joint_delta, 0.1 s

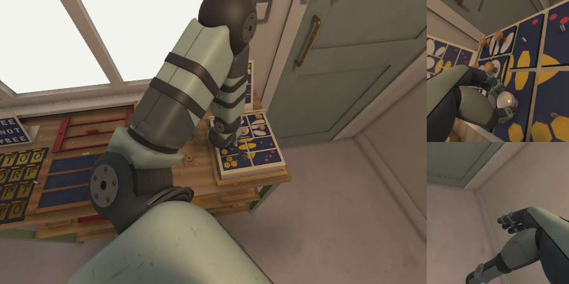R joints 153 -12 -60 123 -57 -9 -17, 430 -358 358, 0 0 -100, 100 0 0, 81, tips 13 -10 103, 18 89 104, 3 90 105, -11 90 102. L joints 125 9 1 134 15 45 16, 408 261 102, -1 0 -100, -95 -30 1, 21, tips 13 -23 104, 21 -57 105, 6 -57 105, -8 -34 50. Torso joints 797. Base. Head 47 58. Camera 101 49 715, 36 38 -85, 73 -69 0

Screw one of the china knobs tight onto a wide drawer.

R500499500500500500500500 L516653413484219460007485t502477491i498511497m499512496r500500499 B500500500 E500500
